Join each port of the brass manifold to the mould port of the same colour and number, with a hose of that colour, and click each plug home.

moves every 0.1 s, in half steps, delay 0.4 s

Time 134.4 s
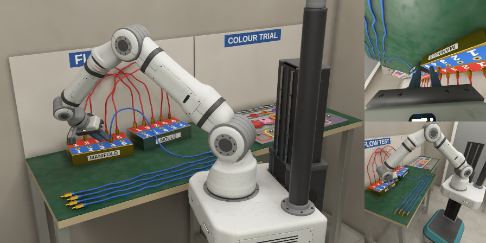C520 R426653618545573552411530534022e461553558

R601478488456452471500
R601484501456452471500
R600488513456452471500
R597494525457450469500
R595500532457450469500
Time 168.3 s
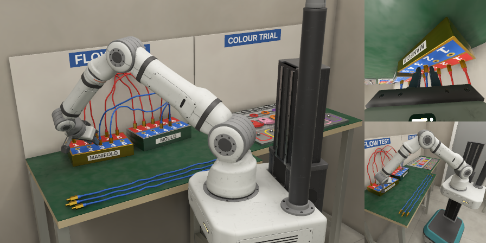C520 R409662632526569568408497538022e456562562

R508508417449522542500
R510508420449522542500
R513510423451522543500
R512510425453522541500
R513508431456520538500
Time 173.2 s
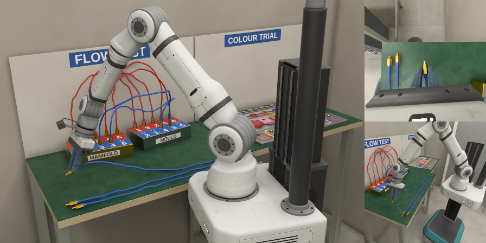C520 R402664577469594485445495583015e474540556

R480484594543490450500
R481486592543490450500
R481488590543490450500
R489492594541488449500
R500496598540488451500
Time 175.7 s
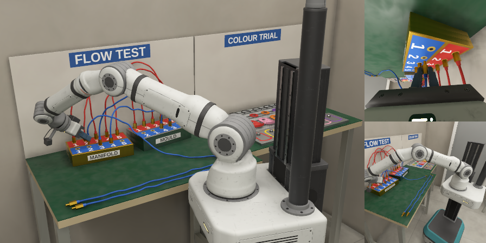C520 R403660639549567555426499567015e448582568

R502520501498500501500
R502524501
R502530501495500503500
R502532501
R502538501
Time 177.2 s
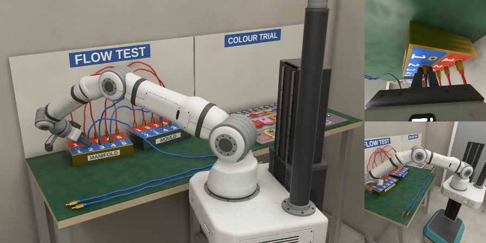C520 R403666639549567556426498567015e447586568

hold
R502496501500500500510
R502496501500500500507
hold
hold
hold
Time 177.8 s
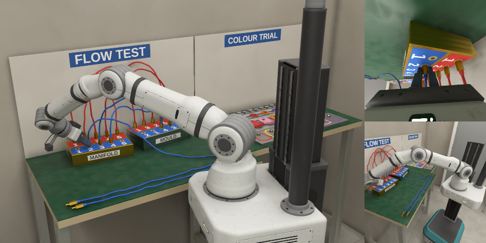C520 R403666639549567555426499567015e447584568

R499500498
R488496484
R470490465
R456482442499498498500
R447472421497496497500
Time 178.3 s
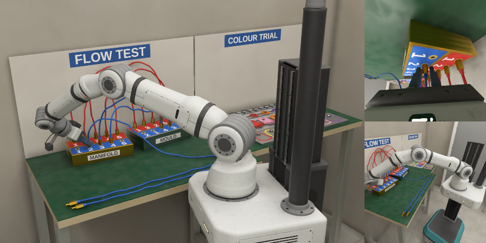C520 R403665639549567555426499567022e447584568

R474466412489488495500
R526460412478478490500
R574456425467466485500
R598458436458458480500
R608462447454454477500
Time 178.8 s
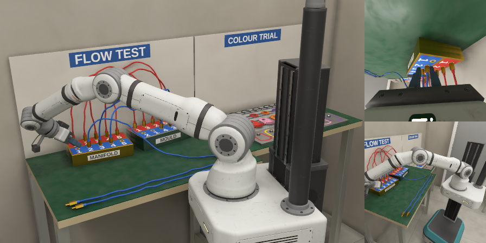C520 R394661626549568555424501565022e444585562

R614466455453452475500
R618468464452452477500
R619470473452452477500
R623474484452452477500
R624480493453452475500
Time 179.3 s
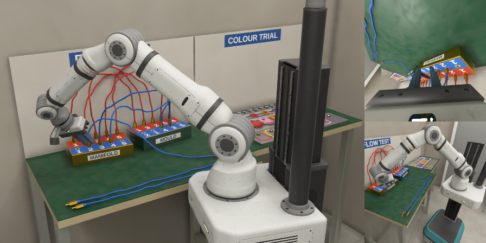C520 R415651608543577547410531530022e457555553

R623484505453452475500
R622490515453452475500
R622494525453452475500
R620498533452452477500
R617506541452452477500
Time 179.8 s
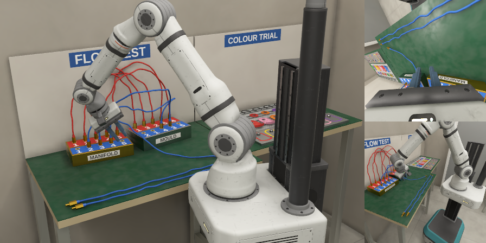C520 R446644602542585531418551473022e479534551

R614512544455452475500
R611520547455452475500
R610528547455452475500
R607538550455452475500
R602546553456452478500
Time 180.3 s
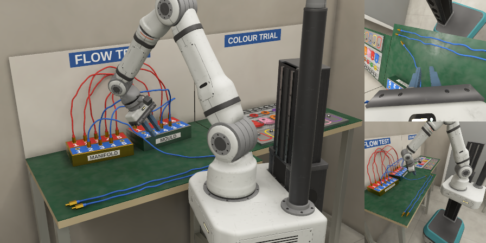C520 R477644610550585515452542423022e494528557

R595552553464460482500
R590556550473470484500
R578554542484482489500
R557546534
R535530522
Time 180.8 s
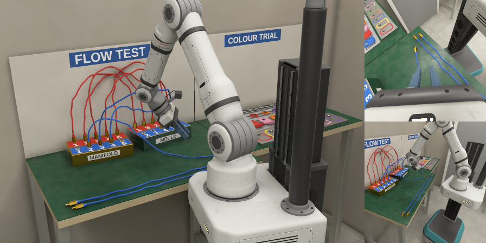C520 R505653622563578505496510401022e498533571

hold
hold
R500500500
hold
R508506502
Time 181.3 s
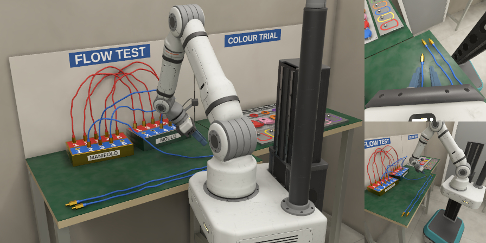C520 R520664630567574504507500400022e502541585

R521514506500502500500
R537524510500504500500
R544528512500504500500
R544530512500506500500
R542532512500506500500
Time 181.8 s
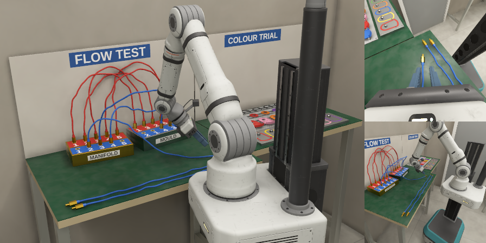C520 R521665630567574505507500400022e502541585

R535534510500504500500
R522536504
R508534500500502500500
R502530501
R500520500
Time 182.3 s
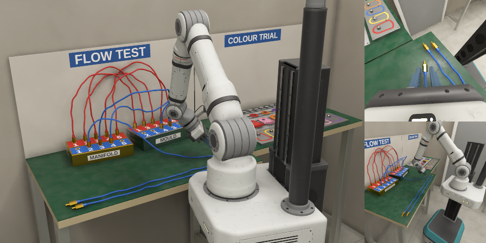C520 R533673633567574501502500400022e506546593

R500508500
hold
hold
R500502500500500500479
hold
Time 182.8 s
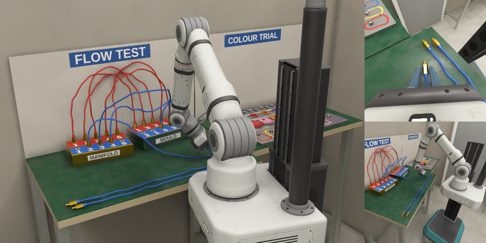C520 R534680634567574500501500400022e507552598

hold
hold
hold
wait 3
R498490501
R494472507499500502500
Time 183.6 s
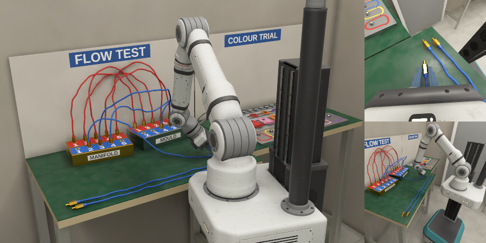C520 R534680634567574501501500400015e507552598

R487452517501502513500
R482438526501504534500
R478436533499506549500
R475444537497506557500
R470456542494508559500
R468466549494510561500
R465472551494512561500
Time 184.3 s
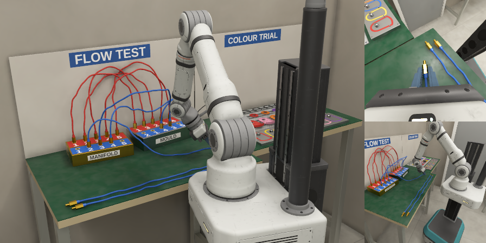C520 R532672637559581500500500400015e511544592

R462476548492514560500
R459478545492514560500
R457478544494516561500
R454482539494518561500
R451484534492520560500
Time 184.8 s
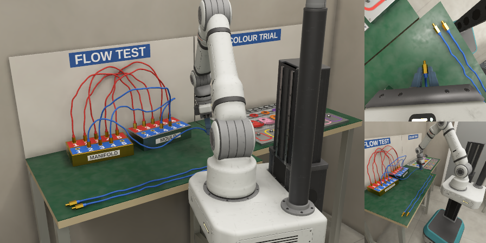C520 R525660648510599493493494400015e525537587

R439486533490518551500
R421486532486516536500
R399488526481512518500
R389492519477506500500
R384496508481502493500
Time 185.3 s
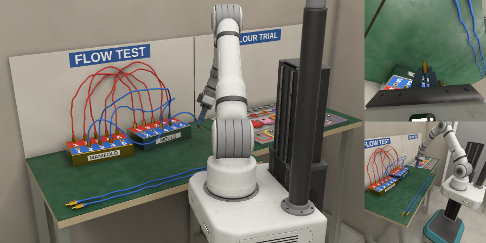C520 R513655659457590490484482403015e535543594

R382500499
R391504495509500507500
R407506497532500519500
R421508499548500528500
R429512501554500531500
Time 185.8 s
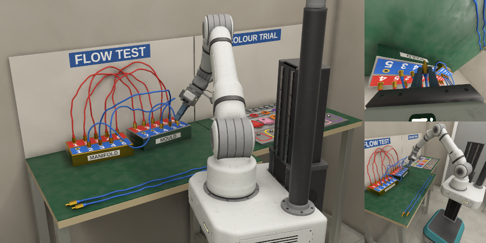C520 R488652665444581481479465409015e526551601

R439518504543502524500
R448520507527502514500
R464516505515500506500
hold
hold
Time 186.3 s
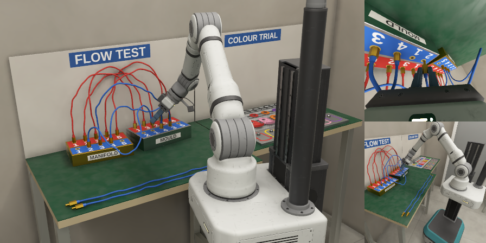C520 R464654665431573503483488402015e517548598

hold
R500500500
hold
hold
hold
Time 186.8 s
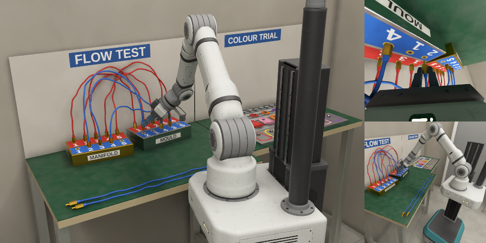C520 R456657666427567513483500401015e513550598

hold
hold
hold
R500508500497500503500
R498514499496500505500
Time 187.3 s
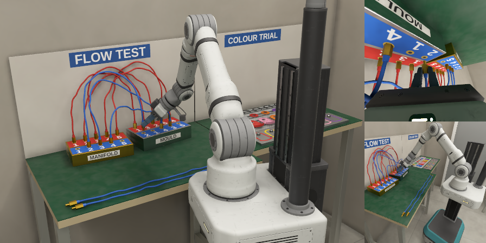C520 R456657666427567513483500401015e513550598

R498516499496500505500
R500512500
R500512500
R500514500
R498518499501500498500
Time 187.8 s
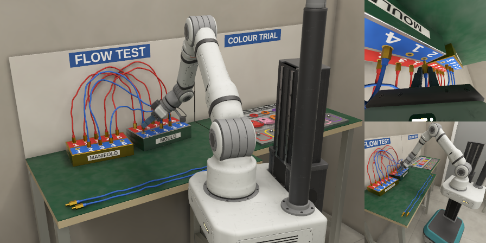C520 R456659666426566512483499401015e513551600

R498524499499500496500
R498528499
R498532499498500493500
R498536499498500493500
R498540499
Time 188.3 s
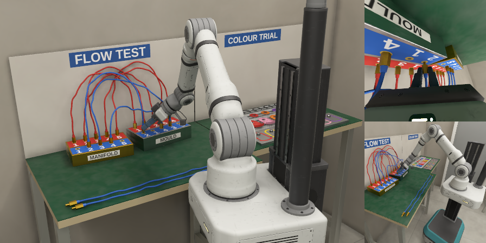C520 R456661666425565512483498401015e513553601

R496542499
R496534499
R496536499
R498534499
R498516499497500495500
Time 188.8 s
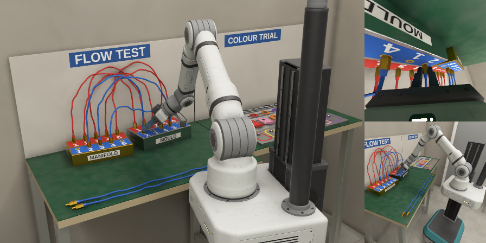C520 R456663667424564511484498401015e513555603

R499498498499502498500
R501494498
hold
hold
hold
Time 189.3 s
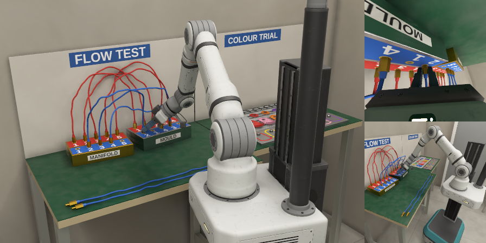C520 R456664666424564511484498401015e513555603

hold
hold
hold
hold
hold
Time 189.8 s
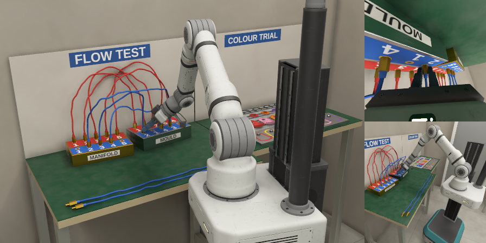C520 R456664666425565512483498402015e513554602

R501494498
hold
R501494498499498502510
R501494498499498502507
hold
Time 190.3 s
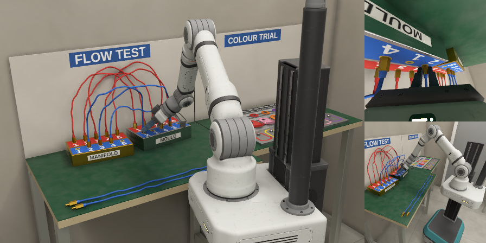C520 R456664666425565512483498402015e513554602

hold
hold
R502502501
R513498497
R536492495
R565484491501500498500
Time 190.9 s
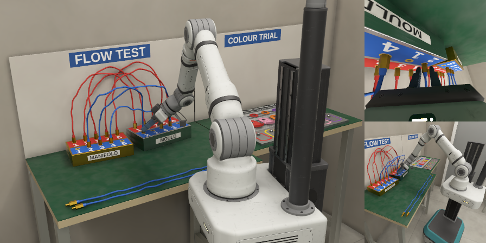C520 R456663666425565511484498401022e513554602

R591478486500498492500
R605480479503494480500
R607488471507486460500
R603496464509480444500
R597504458511478437500
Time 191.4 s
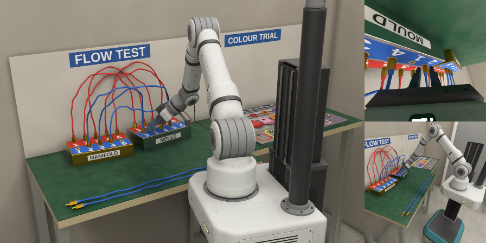C520 R463661665425565512483498401022e517552601

R593510455512478433500
R591514455512478433500
R586512457512478435500
R580512460511480439500
R575510460511480443500
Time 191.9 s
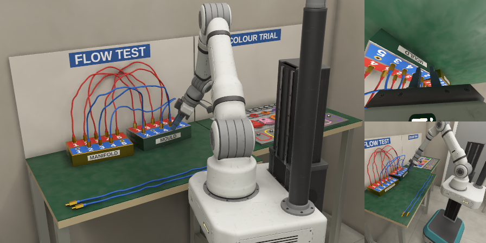C520 R490659657452587508497508400022e525540590

R571510461510480447500
R570510463510482447500
R570512463510482447500
R571512461509482444500
R574512458509482444500
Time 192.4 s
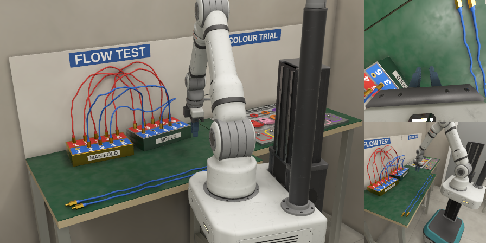C520 R512662645503599514521513403022e521532580

R578512457510482449500
R581514456509486459500
R568512463507492475500
R549510474
R525506486
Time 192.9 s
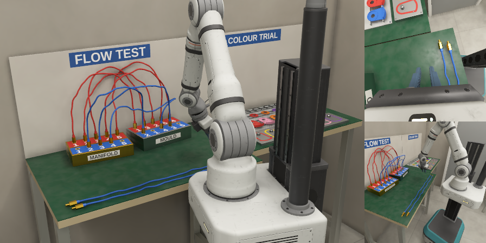C520 R531665635545586525541505409022e516533579

R508502494
hold
hold
R514510508
R527520516498498499500
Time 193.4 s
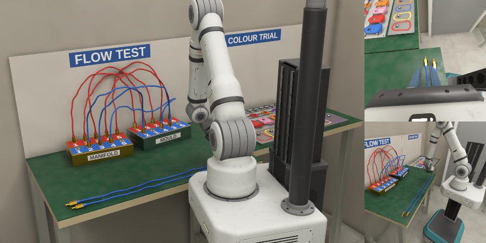C520 R546668627558574532548501412022e517535583

R536528520
R534532520
R523534515
R512536508
R504532501
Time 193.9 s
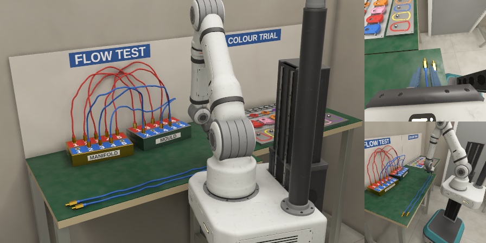C520 R548670628558574532548500413022e519537586

R502524499
R500512500
hold
hold
R500500500500500500479
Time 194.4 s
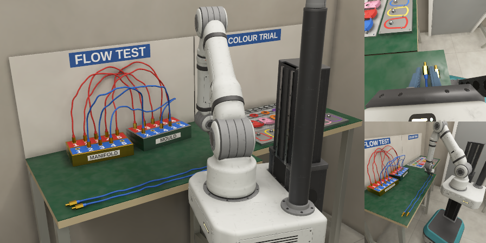C520 R554679631558575532549499413022e522544595

hold
hold
hold
hold
hold
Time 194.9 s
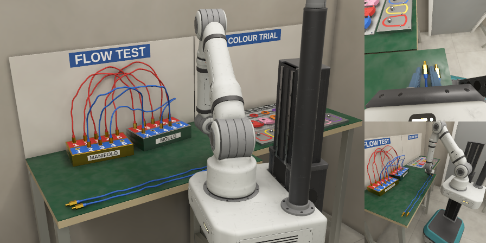C520 R554680632558574532549500413019e521546596

R498496501
R491480510
R483462522499500504500
R472442540494502515500
R462434554488506530500
R458444561487508538500
R459464559487506540500
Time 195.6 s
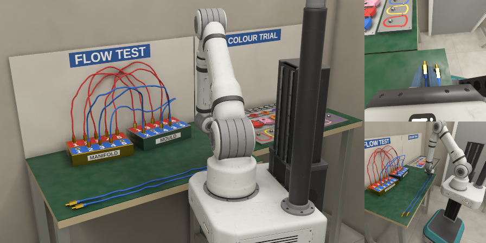C520 R553679632558574532549499413015e521544595

R462474556487506540500
R464480556487506540500
R461482558486508542500
R458486561484508543500
R452484568482508551500
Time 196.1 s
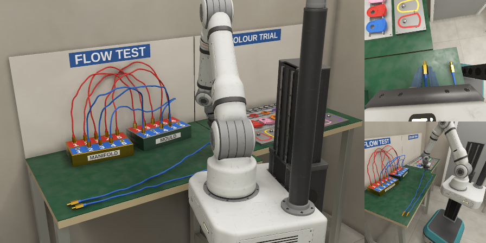C520 R544665645540589522544503410015e526534584

R445482578480510559500
R441482586479510563500
R441482586478510565500
R442482584478510565500
R442482584479510563500
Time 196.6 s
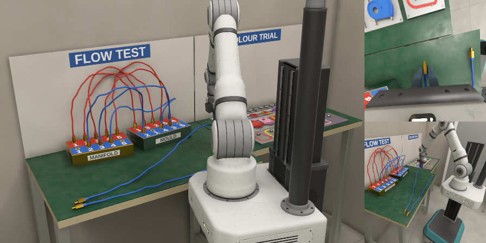C520 R534661661504600508536506407015e532539589

R433488579479510561500
R421494570478510556500
R407506543485508539500
R401518514492504521500
R412520495496502507500
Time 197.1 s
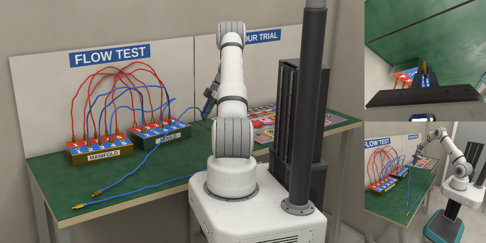C520 R519655684450586492524505403015e540560608

R438520491
R469514493
hold
hold
hold
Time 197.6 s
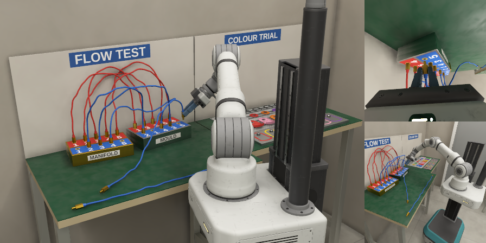C520 R497657694427567487518501402015e536578618

hold
hold
hold
hold
hold
